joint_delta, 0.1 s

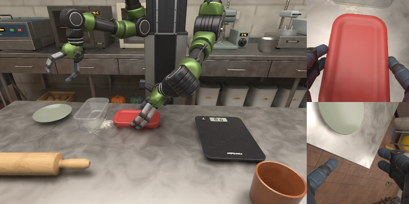R joints 43 -24 129 0 -103 5, 312 -446 134, 45 -50 -74, 50 -55 67, 65, tips 0 -42 146, 12 40 146, -12 40 146. L joints -21 17 61 47 -106 7, 449 -96 26, 0 -66 -75, -100 0 0, 92, tips 0 55 146, 12 -55 147, -12 -55 147. Torso joints 813. Camera 1020 -4 387, -88 -5 -46, -6 100 0

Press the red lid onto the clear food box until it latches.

R500500500500500500501t500500500i500500500m500500500 L500500500500500500485t500481500i500516500m500516500
